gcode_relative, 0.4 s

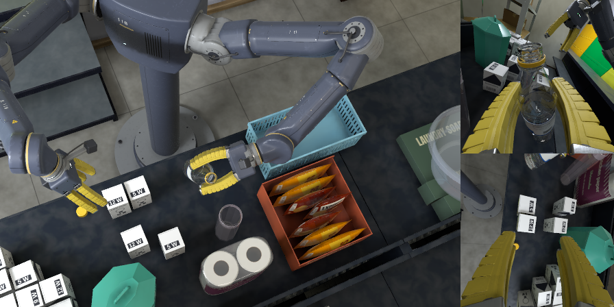R 631 114 226, -10 43 -90, 68 69 26, 78. L 484 337 174, 65 -73 -21, -57 -65 51, 54. Camera 908 470 1500, -37 -5 -93, -35 93 9

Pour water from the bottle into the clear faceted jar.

T1 G91 G1 X-13.8 Y39.4 Z56.9 A11.6 B19.0 C-16.8 S86.9
T2 G91 G1 X7.4 Y16.2 Z9.5 A-11.7 B10.3 C1.0 S46.0
